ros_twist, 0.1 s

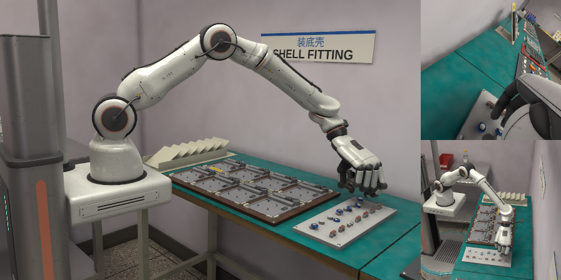R 691 -387 25, -1 0 -100, 10 -99 0, 15, tips 24 41 155, 24 93 156, 9 62 105, -14 57 94, -30 55 84. Base. Camera -341 -998 456, 58 78 -23, 81 -59 2

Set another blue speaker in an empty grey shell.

twist: {linear: {x: -0.001, y: -0.006, z: 0.005}, angular: {x: 0.00, y: 0.00, z: 0.00}}
gripper: {position: 0.015}
thumb: {thumb_x: 0.000, thumb_y: 0.000, thumb_z: 0.000}
index: {index_x: 0.000, index_y: 0.000, index_z: 0.000}
middle: {middle_x: 0.000, middle_y: 0.000, middle_z: 0.000}
ring: {ring_x: 0.000, ring_y: 0.000, ring_z: 0.000}
little: {little_x: 0.000, little_y: 0.000, little_z: 0.000}
cmd_vel: {linear: {x: 0.000, y: 0.000}, angular: {z: 0.00}}
